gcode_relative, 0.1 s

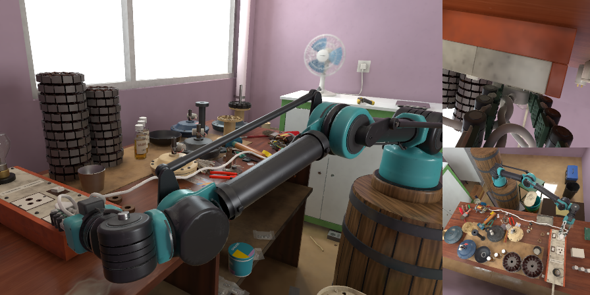R 1178 110 834, 48 -85 -22, 87 49 -1, 33. Camera 1030 716 1152, -24 -92 -30, -97 24 4

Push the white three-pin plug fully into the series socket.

G91 G1 X-0.1 Y0.1 Z-0.8 A-0.1 B0.0 C0.3 S1.4
